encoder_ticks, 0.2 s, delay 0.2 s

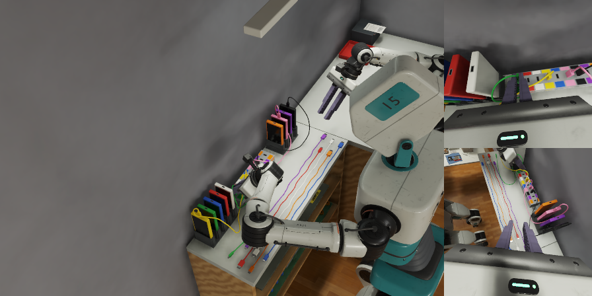R joints 93 80 -70 118 -67 78 -23, 420 -251 231, 28 49 -83, 89 -45 3, 28. L joints 97 30 -110 103 -132 65 89, 603 116 66, 66 1 -75, 0 -100 0, 7. Torso joints 353. Base. Camera -148 1034 1544, 45 -53 -72, -83 -55 -11
3104,2955,1254,3386,1290,2933,1790,28,3146,2390,792,3222,547,2789,3058,7,353,0,0,2048

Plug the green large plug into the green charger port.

3103,2949,1254,3379,1289,2935,1789,28,3123,2386,783,3212,535,2776,3064,0,352,0,0,2048
